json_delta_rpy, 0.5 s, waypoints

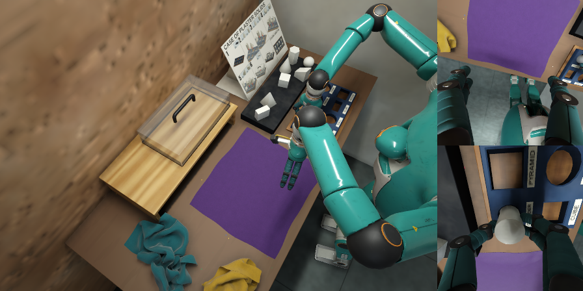R 423 -195 70, -1 -1 -100, -98 20 1, 34, tips 0 -27 145, 12 24 147, -12 22 146. L 431 170 297, 0 0 -100, 1 -100 0, 126, tips 0 75 145, 12 -74 147, -12 -74 147. Base. Camera 469 633 1121, 21 -47 -86, -93 -36 -4

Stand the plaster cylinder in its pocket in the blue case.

{"right": {"position": {"x": 0.2, "y": 0.1, "z": -4.4}, "rotation": {"roll": 0.0, "pitch": -0.1, "yaw": 0.0}, "grip": 0.15, "thumb": {"thumb_x": 0.0, "thumb_y": 13.4, "thumb_z": -4.0}, "index": {"index_x": 0.0, "index_y": -11.3, "index_z": -3.1}, "middle": {"middle_x": 0.0, "middle_y": -9.7, "middle_z": -2.9}}, "left": {"position": {"x": -0.1, "y": 0.1, "z": 0.1}}}
